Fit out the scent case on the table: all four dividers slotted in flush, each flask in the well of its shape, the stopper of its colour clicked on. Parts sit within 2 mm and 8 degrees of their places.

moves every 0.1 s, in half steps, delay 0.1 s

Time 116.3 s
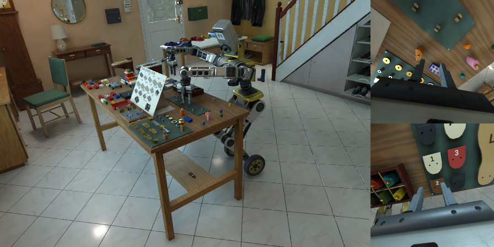C527 R453680846501600500445500584042e505641893 L484682680500600500586500449037e556634680

R500498497 L460516517498482501500
L479506506
hold
L500500500
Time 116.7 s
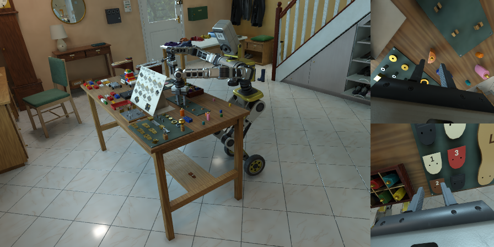C527 R453680846501600500445500584042e505641893 L474686684501600500592499461037e546636687

L500500500501500502500
L500500500
hold
hold
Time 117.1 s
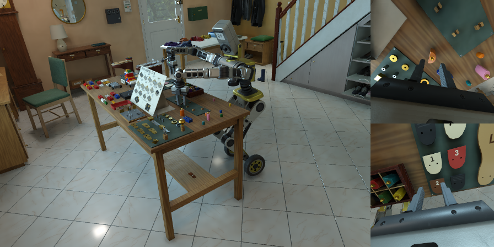C527 R453680846501600500445500584042e505641893 L474687684500600500592500461037e546636687

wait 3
L500516500
L500532500500498500500
L501546502
L501550502500496500500
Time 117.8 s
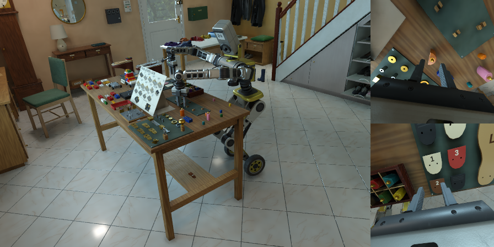C527 R453680846501600500445500584042e505641893 L474689684500600500592500461037e546638686

L503540500
L502528499
hold
hold
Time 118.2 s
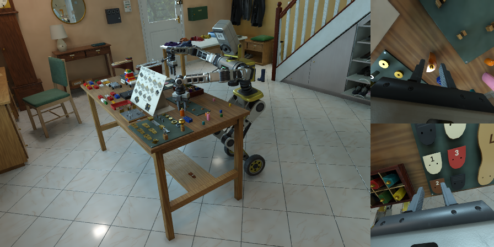C527 R453680846501600500445500584042e505641893 L475698684500600500593500463037e547641685

L500500500
hold
L500500500500500500463
hold
hold
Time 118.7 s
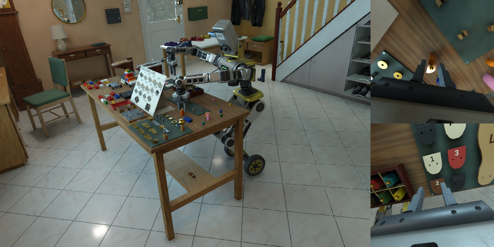C527 R453680846501600500445500584042e505641893 L475699684500600500593500463021e547642685

hold
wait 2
L498476501
L501450504500498500500e499470508
L505428522500494500500
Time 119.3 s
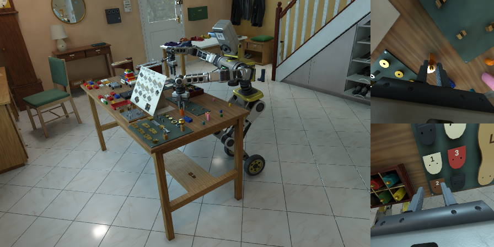C527 R453680846501600500445500584042e505641893 L474696684500600500593500464021e547641685

L508426542499490498500
L512448572499484498500
L516474597500476500500
L521486606500474500500
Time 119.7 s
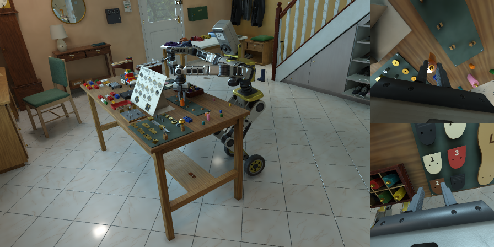C527 R453680846501600500445500584042e505641893 L477683696500600499596500473021e548632687

L522488608500474500500
L521490609503474500500
L521490609503474500500e490472529
L520488607500474500500
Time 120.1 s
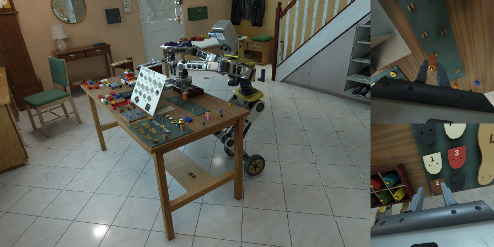C527 R453680846501600500445500584042e505641893 L481681720500600500600500492021e547628690

L520488607500474500500
L520488607500474500500
L521488606502472499500
L520488607501472502500
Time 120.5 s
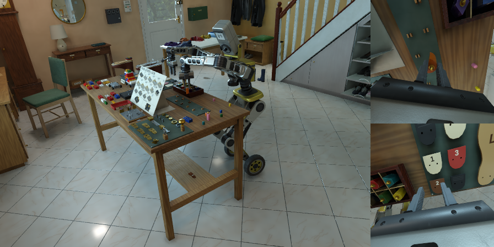C527 R453680846501600500445500584042e505641893 L485678743500600499599500512021e544622699

L520488607501474502500
L520488607500474500500e483476568
L520490607502474499500e484476572
L520488607500474500500
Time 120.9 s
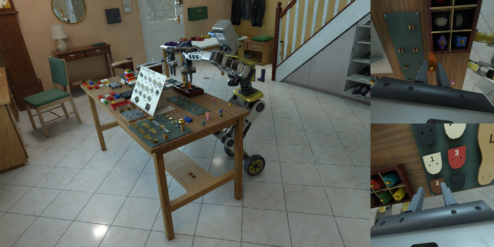C527 R453680846501600500445500584042e505641893 L490676767500600499595500531021e539617712

L521488606500474500500
L521492606501474502500
L521498599501476502500
L514512571502484499500
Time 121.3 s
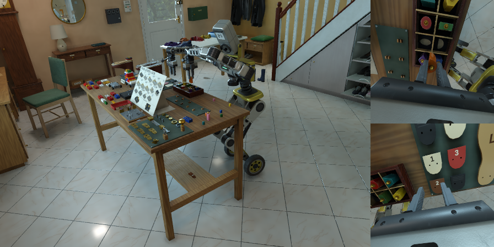C527 R453680846501600500445500584042e505640893 L494674790500600499587500549021e536614729

L506526539502490499500
L500522513
hold
hold
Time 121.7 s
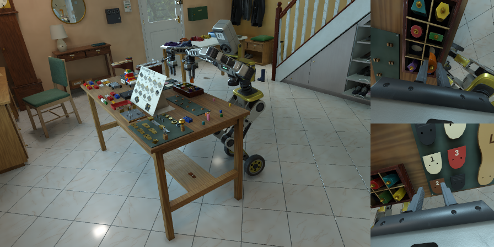C527 R453680846501600500445500584042e505640893 L495677797501600500584500555021e535615737

hold
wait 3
L500524500
L501548502500502503500
L501566502
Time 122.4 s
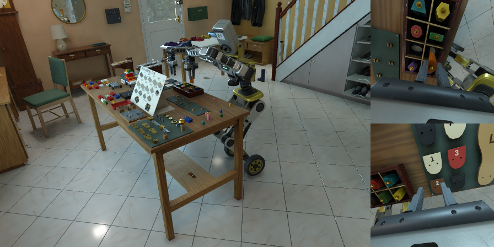C527 R453680846501600500445500584042e505640893 L495678797500600500584500555021e534616737

L500570500
L500554500
L500532500e497508505
L500514500
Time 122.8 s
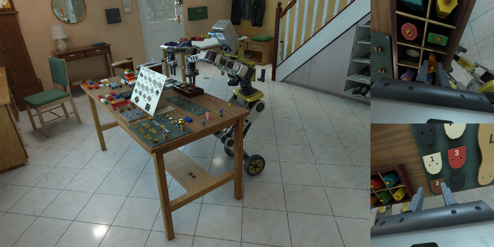C527 R453680846501600500445500584042e505640893 L495693798499600500584501554021e531621737

hold
hold
L500504500
L500510500
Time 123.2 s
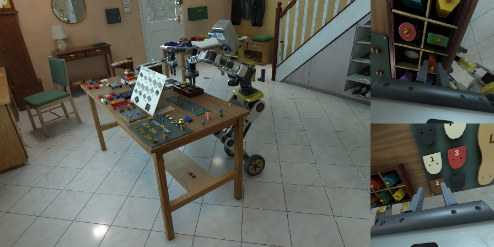C527 R453680846501600500445500584042e505641893 L495695798499600500584501554021e532621738

hold
hold
hold
L500502500500500500517
hold
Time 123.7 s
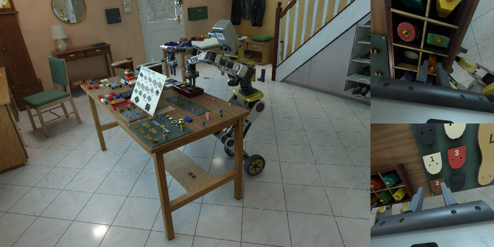C527 R453680846501600500445500584042e505641893 L495696798499600500584501554021e531622738

hold
hold
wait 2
L500478500
L502454496
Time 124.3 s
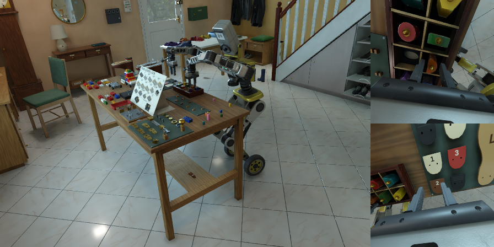C527 R453680846501600500445500584042e505641893 L495696797499600500584501554037e531622738

L504438473500502500500
L507444445500504500500
L512466419500508500500
L515490401499510498500
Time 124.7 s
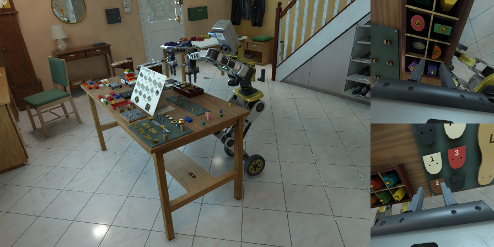C527 R453680846501600500445500584042e505641893 L497684790499600500585501552038e534616731

L517502394499510498500
L516504395500510500500e537494412
L516502395500510500500
L517502394499508498500
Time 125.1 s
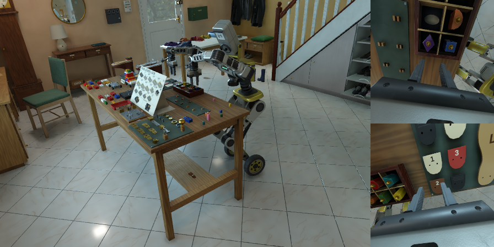C527 R453680846501600500445500584042e505641893 L500684770499600500589501546038e541614712

L517502394499508498500
L516502395499510498500
L516502395500510500500e555512431
L516504395500510500500
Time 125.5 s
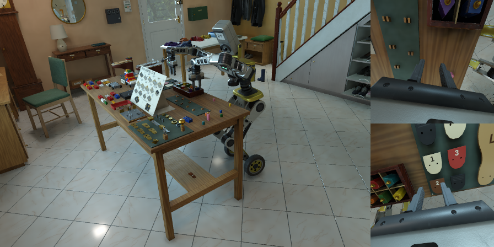C527 R453680846501600500445500584042e505641893 L504684744499600500592500539038e551617694

L517502397499510498500
L517502394499510498500
L516502395500508500500
L516502395498508501500e560522460
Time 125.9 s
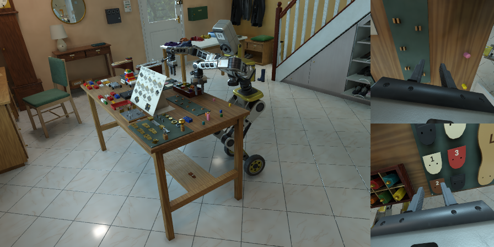C527 R453680846501600500445500584042e505640893 L508685721500600501595500532038e565621680

L516502395497510500500e558520466
L516502395499510498500e553524470
L517502394499510498500e550526473
L517502394500510500500e545526476
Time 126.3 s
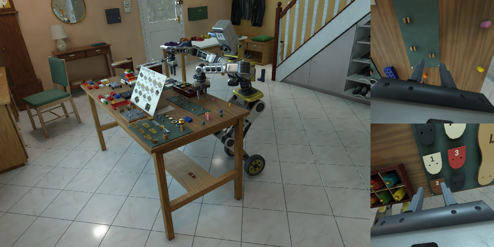C527 R453680846501600500445500584042e505641893 L511685698500600500597500525038e577627672

L517502397500510500500e542524482
L516502395497508500500e534524485
L515502398497508500500e527520489
L516502402500510500500e519514492
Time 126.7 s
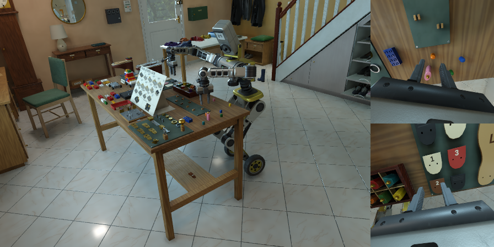C527 R453680846501600500445500584042e505641893 L515686675500600500598500518038e587633667

L511502422500508500500
L509502447
L504500473497502500500
hold
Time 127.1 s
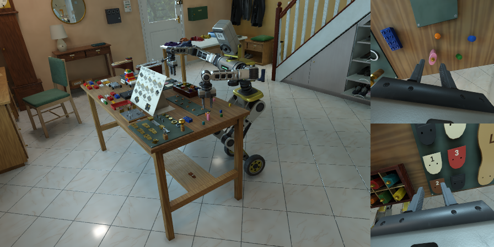C527 R453680846501600500445500584042e505641893 L518686661500600501599500514038e590635666

L498500501
L498500501500500500500
hold
hold
hold
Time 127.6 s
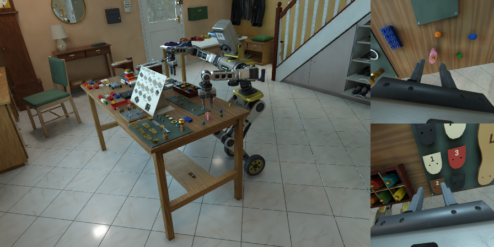C527 R453680846501600500445500584042e505641893 L518686660500600500599500513038e590635666

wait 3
L503516503500504500500
L502534506500506500500
L503548503500506500500
L501550502
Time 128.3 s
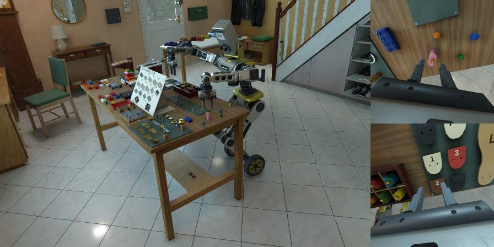C527 R453680846501600500445500584042e505641893 L518691660500600500599500511038e590636666

L500542500
L500528500
L500512500
L500504500
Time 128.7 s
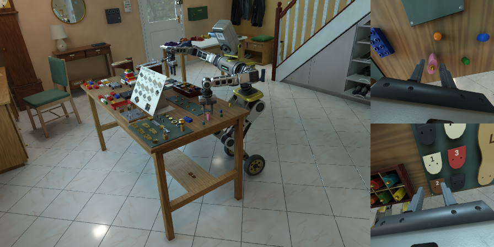C527 R453680846501600500445500584042e505641893 L518699661500600500600500510038e590639665

hold
hold
L500500500500500500462
hold
hold
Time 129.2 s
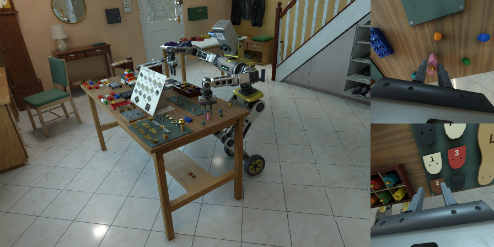C527 R453680846501600500445500584042e505641893 L518699660500600500600500510022e590640665

hold
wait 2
L500476500
L500450503
L498424510500502500500e496470508
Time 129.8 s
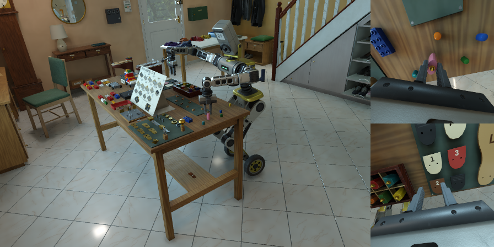C527 R453680846501600500445500584042e505641893 L518696660500600500600500510021e590639665

L495412519502504499500e492462512
L486428550502512499500
L477458580500520500500
L474482598500524500500
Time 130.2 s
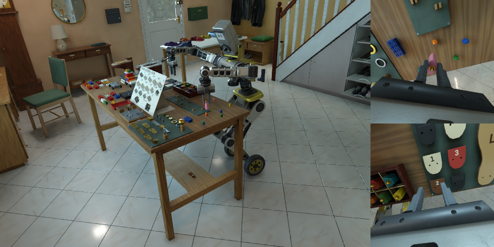C527 R453680846501600500445500584042e505641893 L516680668500600500600500503021e589633667

L472492602500524500500
L472498602500526500500e458476518
L473500604500526500500e454474522
L473500604501524502500e450478524
